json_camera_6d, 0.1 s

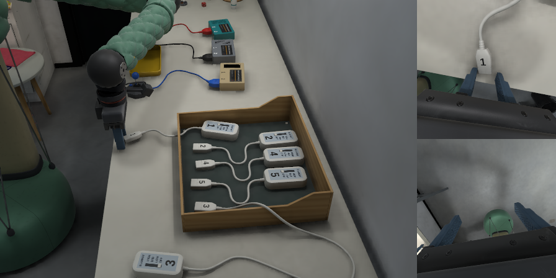R -808 38 648, 3 77 63, -100 7 -4, 110. L -225 0 1127, 3 77 63, 8 63 -77, 38. Camera 716, -3 -77 -63
{"right": {"position": [-0.808, 0.038, 0.648], "rotation": [0.081, 0.630, -0.772, -0.996, 0.074, -0.043], "gripper": 0.110}, "left": {"position": [-0.225, 0.000, 1.127], "rotation": [0.996, -0.077, 0.042, 0.081, 0.628, -0.774], "gripper": 0.038}}

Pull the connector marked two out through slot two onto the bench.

{"right": {"position": [-0.808, 0.038, 0.648], "rotation": [0.081, 0.631, -0.772, -0.996, 0.074, -0.044], "gripper": 0.110}, "left": {"position": [-0.225, 0.000, 1.128], "rotation": [0.996, -0.077, 0.042, 0.081, 0.628, -0.774], "gripper": 0.038}}
